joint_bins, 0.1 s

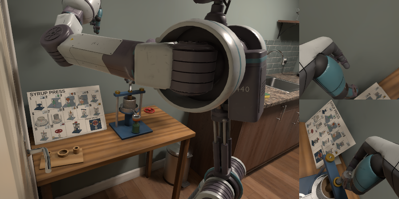R joints 58 63 -44 121 61 -70 26, 621 -259 334, 1 0 -100, 91 40 1, 8, tips 22 37 153, 24 76 155, 9 56 78. L joints 98 10 -51 79 58 -93 26, 780 -122 625, 0 -1 -100, -86 51 0, 31, tips 22 -22 153, 22 -94 155, 8 -54 93. Torso joints 547. Base. Camera -184 685 705, 52 -77 -37, -80 -59 8

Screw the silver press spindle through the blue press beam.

127 128 128 128 128 129 128 0 128 128 128 128 128 128 128 128 128 128 128 128 128 128 128 128 67 128 128 128 128 128 128 128 128 128 128 128 128 128
